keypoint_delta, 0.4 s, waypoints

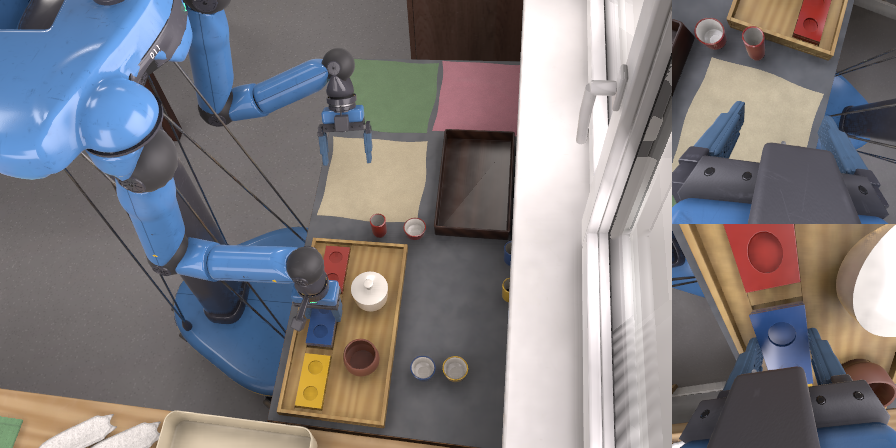R -238 1437 663, 0 100 0, 99 0 -17, 58. L -171 1354 1027, -2 82 -58, -100 0 4, 94. Base. Camera 1479, -12 84 52, 99 14 0

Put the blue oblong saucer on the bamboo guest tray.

R500510501504500499494500500 B500500500
